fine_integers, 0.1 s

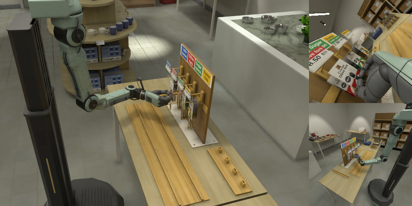R 623 145 207, 99 14 1, 14 -99 -7, 0, tips 22 44 129, 25 67 130, 8 54 76, -14 52 68. Base. Camera 227 -1398 1201, 15 82 -55, 99 -17 2
62272,14530,20704,-21071,-753,-21233,0,2239,4350,12875,2533,6707,13010,833,5383,7587,-1364,5217,6761,0,0,0

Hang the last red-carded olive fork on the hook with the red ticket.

63941,14643,20381,-21019,-989,-20986,0,2301,4863,12646,2555,6287,12807,832,5385,7578,-1363,5225,6764,8,0,1
